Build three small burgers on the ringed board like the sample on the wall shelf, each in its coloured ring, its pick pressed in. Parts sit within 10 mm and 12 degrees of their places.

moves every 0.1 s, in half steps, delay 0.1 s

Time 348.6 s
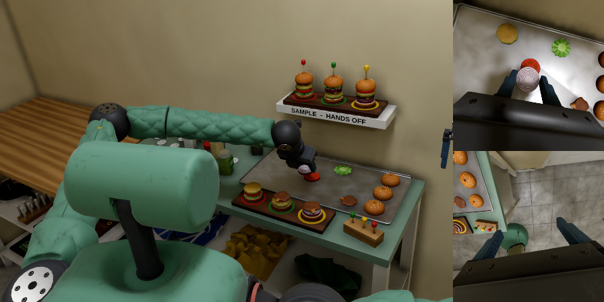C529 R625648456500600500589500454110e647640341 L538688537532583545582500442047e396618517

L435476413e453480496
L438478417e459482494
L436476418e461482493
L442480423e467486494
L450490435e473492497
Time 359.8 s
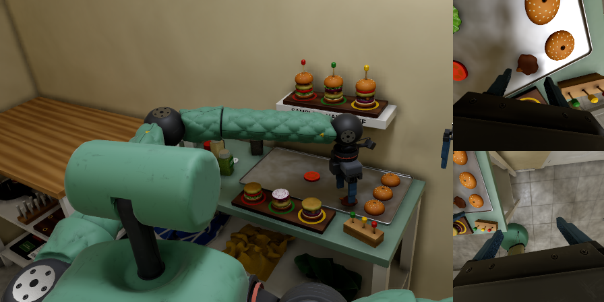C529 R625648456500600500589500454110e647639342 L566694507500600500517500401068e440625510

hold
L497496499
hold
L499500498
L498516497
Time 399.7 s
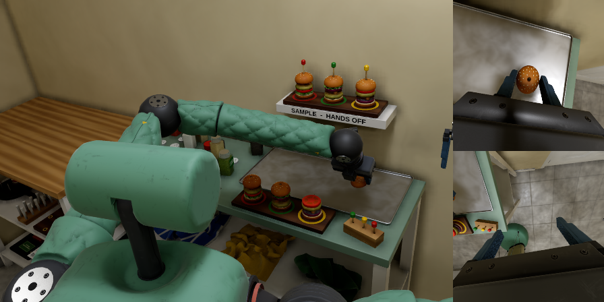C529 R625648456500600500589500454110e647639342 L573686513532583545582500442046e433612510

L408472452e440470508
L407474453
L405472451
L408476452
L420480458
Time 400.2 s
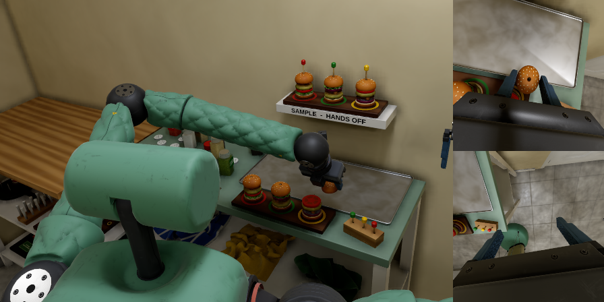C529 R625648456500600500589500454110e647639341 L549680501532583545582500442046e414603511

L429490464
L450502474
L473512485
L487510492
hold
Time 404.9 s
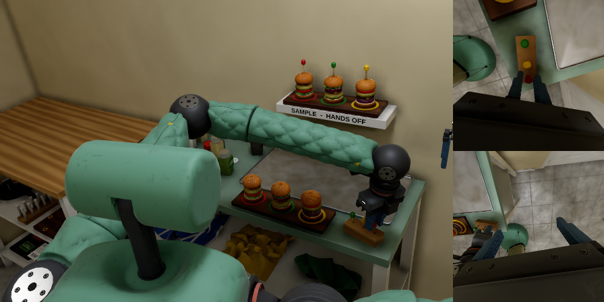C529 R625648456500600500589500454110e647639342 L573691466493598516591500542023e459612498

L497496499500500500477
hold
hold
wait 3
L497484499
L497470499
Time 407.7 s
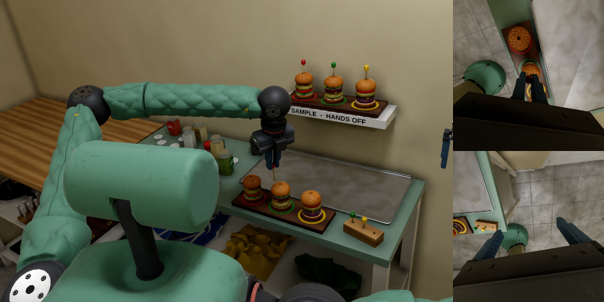C529 R625648456500600500589500454110e647639341 L509665514493599516591500542013e384604513

L444498539e456510499
L453498530e464508498
L468498520e478508500
L479498512e491508501
L489496505
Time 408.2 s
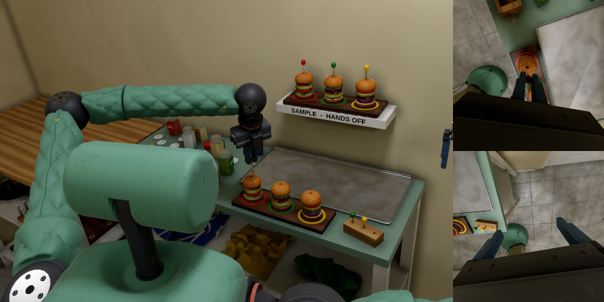C529 R625647456500600500589500454110e647639341 L496666523493598516591500541013e374605512

hold
L497496499
hold
L497498499
L497506502
L496516505
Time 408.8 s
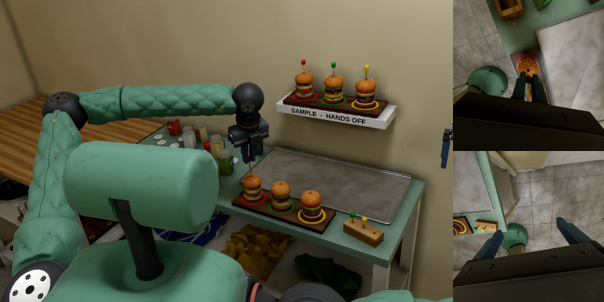C529 R625648456500600500589500454110e647640341 L496666523492598516591500542013e373606512

L497524502
L497526499
L499524498
L499520498
L498516497
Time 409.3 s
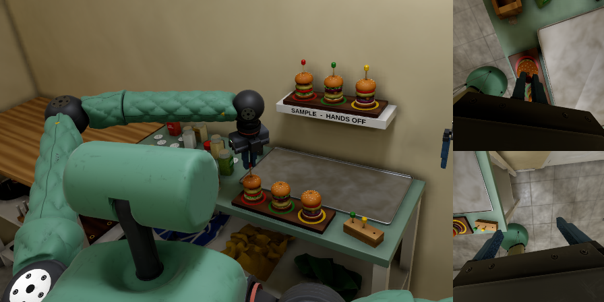C529 R625648456500600500589500454110e647640341 L496673524492598516591500542013e374609513

L496512498
hold
L497510499
L497510499
hold
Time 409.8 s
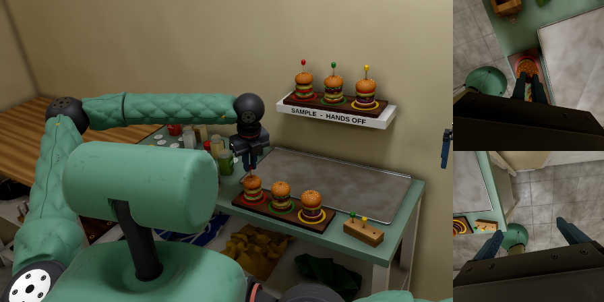C529 R625648456500600500589500454110e647639341 L496673524493598516591500542013e374610513

hold
L496500498
L496494498
L496490498
L496486498
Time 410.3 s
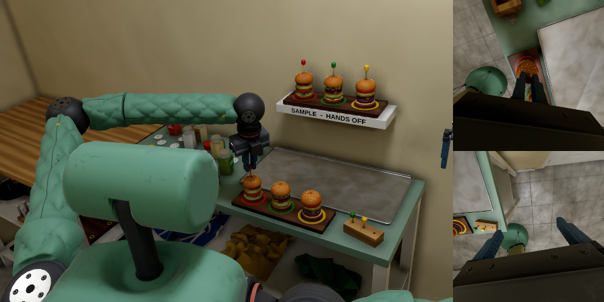C529 R625648456500600500589500454110e647640341 L496673524493598516591500542013e373609513

hold
hold
L499496498
hold
hold
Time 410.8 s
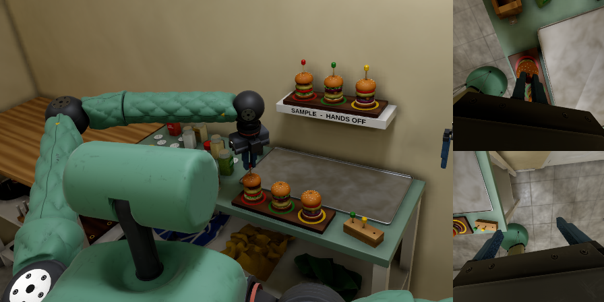C529 R625648456500600500589500454110e647640341 L496672524492598516591500542013e373609513

hold
L496502498
L496506498502500499517
L497506499
hold
hold
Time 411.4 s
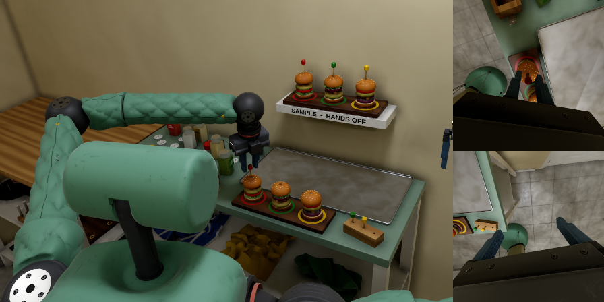C529 R625648456500600500589500454110e647640341 L496673524493598516591500542030e373610513

hold
hold
L502470492
L507446483e519476496
L528448459e539470497
L548468433499500498493e562480501
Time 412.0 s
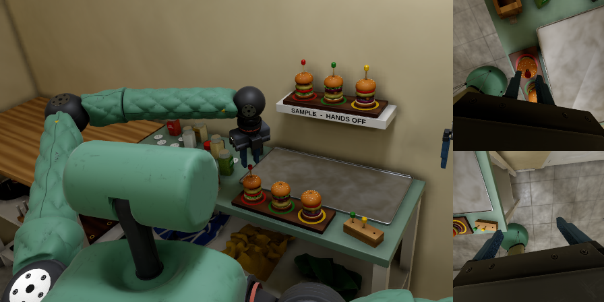C529 R625647456500600500589500454110e647639341 L498666520493598516591500542030e376605512

L562496418e578490504
L565518414
L567528415
L566528420
L574528424
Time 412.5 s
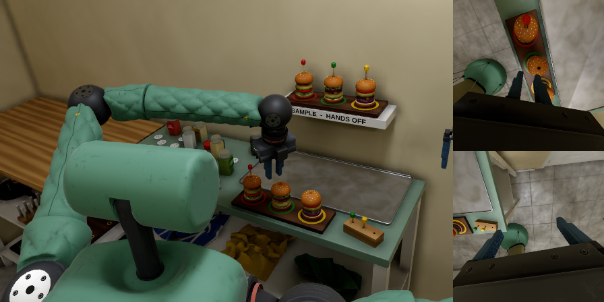C529 R625648456500600500589500454110e647639342 L518670497493598516591500542023e396603513

L579528431
L588528437e615514494
L592528446e616514488
L595528454
L592526461
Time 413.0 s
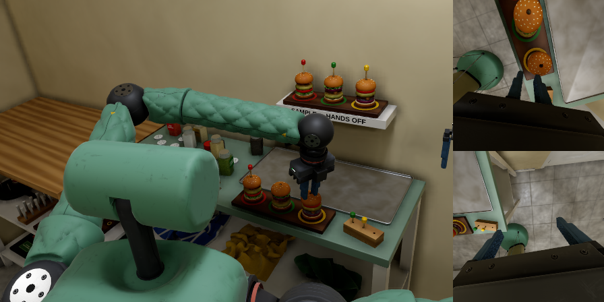C529 R625648456500600500589500454110e647639341 L542678483493598516591500542023e423605510

L586522470
L578520475
L562516481
L549510486
L533506492
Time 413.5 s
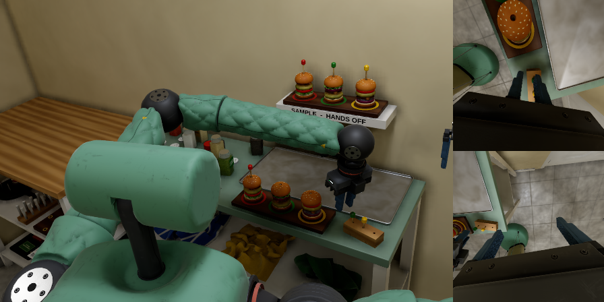C529 R625648456500600500589500454110e647639342 L559683478493599516591500542023e442610506

L521502495
L509500496
hold
hold
hold
L497514499
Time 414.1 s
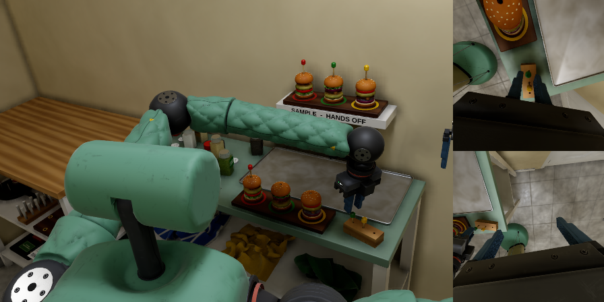C529 R625648456500600500589500454110e647639342 L562684477493599516591499542023e445611505

L497530499500498500500
L499534498
L499524498
L496510498
L496500498
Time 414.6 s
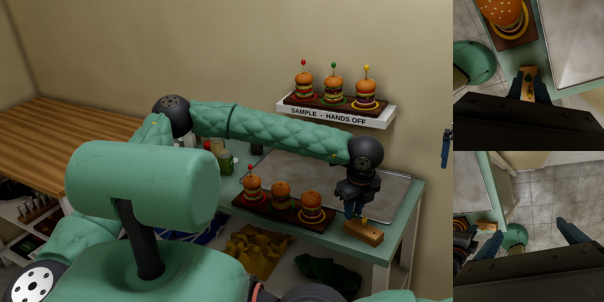C529 R625648456500600500589500454110e647639342 L562691478493599516591500542023e446614506

hold
L499498498500500500477
hold
hold
hold
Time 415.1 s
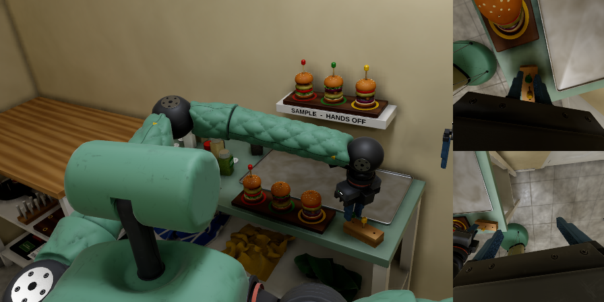C529 R625648456500600500589500454110e647639342 L562691478493599516591500542023e446615505

L496496498
hold
hold
hold
hold
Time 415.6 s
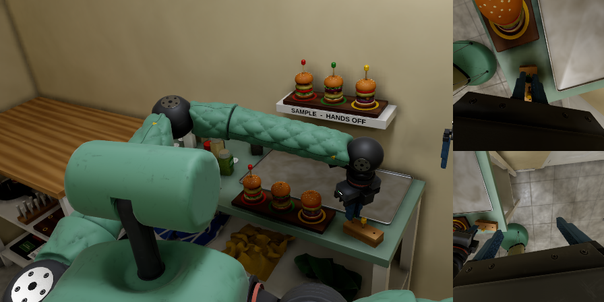C529 R625648456500600500589500454110e647639342 L562691478493599516591500542013e446614506

hold
L499484498
L497470499
L497454499
L496442498
L494428502e500470490
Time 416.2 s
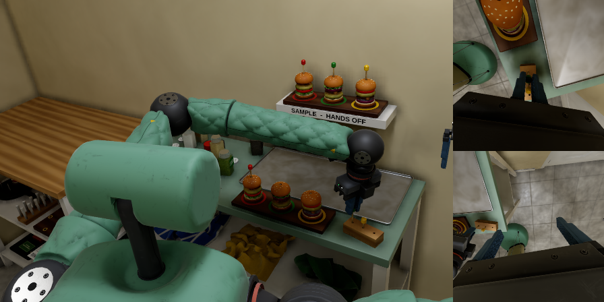C529 R625648456500600500589500454110e647639342 L562681477493599516591500542013e445610505

L484420509e490464492
L464418522
L443428534
L425452547
L417478552
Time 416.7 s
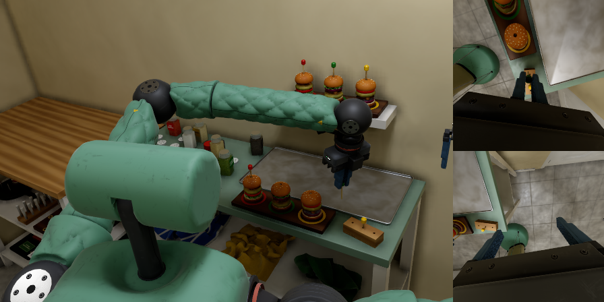C529 R625648456500600500589500454110e647639342 L552665485493599516591499542013e432601506

L415492556
L413498557
L415498556
L417498552e429508513
L427500546
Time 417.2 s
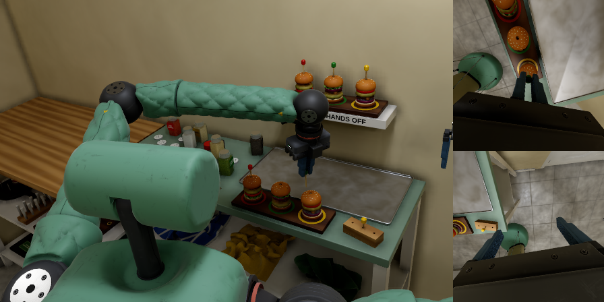C529 R625648456500600500589500454110e647639341 L530665500493599516591499542013e409602512

L437498539
L449500532
L459498526
L473498517
L481496511
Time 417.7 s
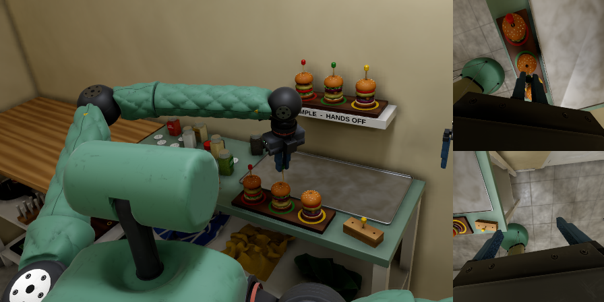C529 R625648456500600500589500454110e647639341 L518665508493599515591500542013e396604513

L488496504
hold
hold
L499498498
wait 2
L499506498
